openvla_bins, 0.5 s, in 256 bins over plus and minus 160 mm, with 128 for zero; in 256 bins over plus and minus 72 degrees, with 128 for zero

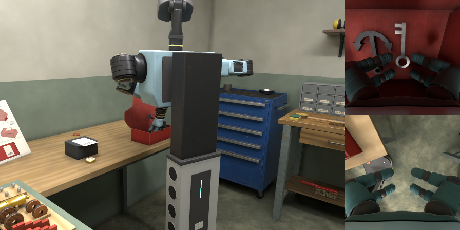R 156 -34 1706, -2 97 22, 84 -10 54, 28, tips 19 -22 109, 19 22 109, -19 22 109, -19 -22 109. L -96 140 1628, -14 94 31, 59 -17 79, 30, tips 19 22 109, 19 -24 109, -19 -22 109, -19 22 108. Base. Camera 508, 2 -97 -22

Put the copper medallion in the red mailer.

128 128 128 128 128 128 65 128 128 128 128 128 128 128 128 128 128 128 128 129 57 112 128 128 128 68 128 128 128 128 129 128 128 128 128 128 128 128 128 128 128
